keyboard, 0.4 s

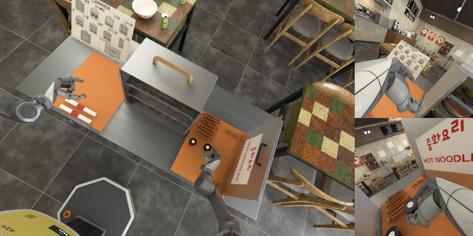R 347 992 180, -19 55 81, 97 0 22, 22, tips 14 24 134, 16 76 135, 7 48 69, -11 46 61. L -313 800 407, 85 46 28, 31 0 -95, 40, tips 12 -12 134, 16 -90 136, 7 -47 80, -11 -43 71. Base. Camera 1077, 16 93 33, 99 -17 0

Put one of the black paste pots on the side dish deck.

R> a73 r39 w24 e1 x15 thumb -1 0 0
